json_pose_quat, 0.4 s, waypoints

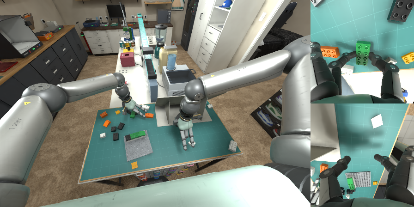R 382 -197 135, 0 0 -100, -99 -15 0, 59, tips 0 -39 145, 23 101 131, 0 38 146, -23 102 129. L 605 83 54, -3 -12 -99, 33 94 -12, 25, tips 0 23 144, 23 -98 133, 0 -20 146, -23 -98 133. Base. Camera 134 -13 696, 64 -10 -76, -15 -99 0
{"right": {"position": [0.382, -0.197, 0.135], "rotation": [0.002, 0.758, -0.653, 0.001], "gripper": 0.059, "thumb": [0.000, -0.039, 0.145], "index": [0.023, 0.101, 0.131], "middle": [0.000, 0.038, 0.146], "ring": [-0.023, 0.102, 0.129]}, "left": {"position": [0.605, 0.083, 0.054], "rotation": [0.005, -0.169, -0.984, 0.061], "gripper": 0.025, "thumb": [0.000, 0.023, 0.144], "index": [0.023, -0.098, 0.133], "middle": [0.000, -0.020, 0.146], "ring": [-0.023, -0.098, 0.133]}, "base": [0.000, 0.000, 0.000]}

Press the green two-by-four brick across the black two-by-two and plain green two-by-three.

{"right": {"position": [0.381, -0.197, 0.135], "gripper": 0.060, "thumb": [0.000, -0.040, 0.145], "index": [0.023, 0.104, 0.128]}, "left": {"position": [0.512, 0.093, 0.088], "rotation": [0.021, -0.417, -0.907, 0.057], "gripper": 0.010, "thumb": [0.000, -0.008, 0.129], "index": [0.023, -0.089, 0.140], "middle": [0.000, 0.022, 0.120], "ring": [-0.023, -0.090, 0.139]}}
